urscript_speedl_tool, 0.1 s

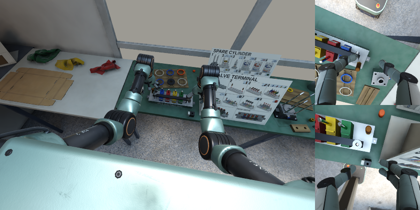R 231 655 416, 0 100 1, 100 0 7, 54, tips 0 -36 145, 12 36 146, -12 34 146. L -58 652 484, 0 100 0, -99 0 -16, 65, tips 0 35 145, 12 -33 146, -12 -60 145. Base. Camera 788, 0 86 51, 100 0 0

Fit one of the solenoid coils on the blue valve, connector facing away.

speedl(in_tool([-0.241, 0.101, -0.018, 0.01, 0.00, -0.08]), a=5) # right
rq_move(142) # right
set_thumb([0.000, 0.000, 0.000]) # right
set_index([0.000, 0.000, 0.000]) # right
set_middle([0.000, 0.000, 0.000]) # right
speedl(in_tool([0.058, 0.187, -0.033, -0.01, 0.03, -1.95]), a=5) # left
rq_move(141) # left
set_thumb([0.000, 0.000, 0.000]) # left
set_index([0.000, 0.000, 0.000]) # left
set_middle([0.000, 0.020, 0.000]) # left
set_base([0.000, 0.000, 0.00])
